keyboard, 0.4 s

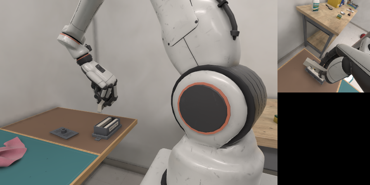R -166 210 712, -17 95 27, 97 21 -13, 12, tips 21 50 177, 33 83 178, 9 83 178, -15 61 79, -31 60 72. Base. Camera 1190, 0 23 97, 100 0 0

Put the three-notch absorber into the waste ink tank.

> d6 f8 s11 k12 e9 l6 x12
